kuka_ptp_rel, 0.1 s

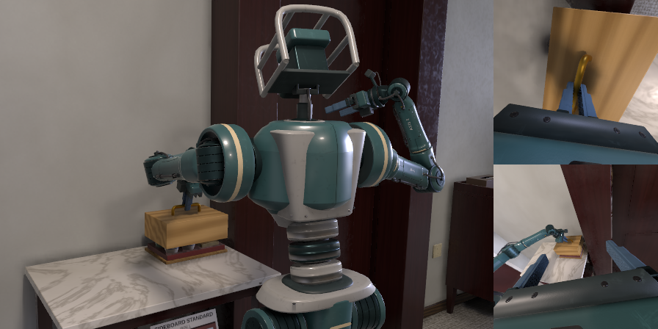R joints 12 68 64 135 -70 91 23, 294 -322 536, 82 46 -35, 45 -89 -10, 110. L joints 78 9 -79 56 -121 73 -36, 665 56 176, 41 -2 -91, -91 -11 -41, 11. Torso joints 451. Base. Camera -924 697 582, 86 -48 -14, -49 -87 2

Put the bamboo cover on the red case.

L: PTP_REL {A1 -0.20, A2 -0.16, A3 -0.11, A4 -0.31, A5 -0.10, A6 -0.30, A7 -0.03}
L: GRIP(0.1)
